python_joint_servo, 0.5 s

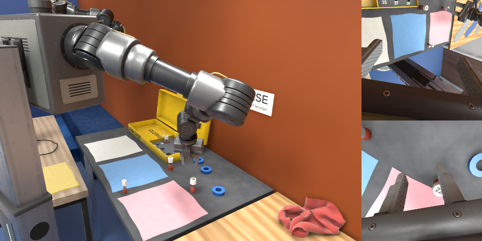R joints 49 65 -84 123 -48 -38 104, 396 -335 914, 31 14 -94, 41 -91 0, 44. L joints 117 40 -117 95 -44 48 131, 535 176 1256, -16 -63 -76, -47 -63 62, 110. Torso joints 890. Base. Camera -350 -877 1427, 74 59 -34, 63 -78 1
right.servo_j([0.848, 1.130, -1.464, 2.139, -0.840, -0.670, 1.816])
right.gripper.move(0.044)
left.servo_j([2.046, 0.699, -2.039, 1.660, -0.766, 0.834, 2.292])
left.gripper.move(0.110)
torso.move(0.890)
base.move(0.000, 0.000, 0.000)

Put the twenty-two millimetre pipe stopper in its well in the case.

right.servo_j([0.684, 1.194, -1.504, 2.022, -0.530, -0.611, 1.513])
left.servo_j([2.046, 0.700, -2.039, 1.662, -0.765, 0.831, 2.292])
